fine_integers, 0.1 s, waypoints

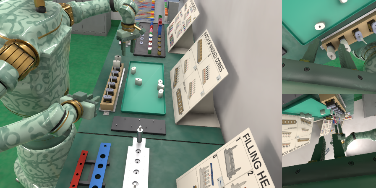R 359 -243 167, 26 91 -33, -96 28 1, 18. L 436 191 139, 0 0 -100, -71 -71 0, 46. Base. Camera 540 -873 678, -2 80 -60, 100 6 5
35921,-24254,16654,-12012,16027,8629,1800,43563,19055,13929,29023,-11973,4,4570,0,0,0

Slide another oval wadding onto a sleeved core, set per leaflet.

35896,-24173,16643,-12015,16027,8633,1800,45133,20083,13867,30296,-8213,136,4570,0,6,-8
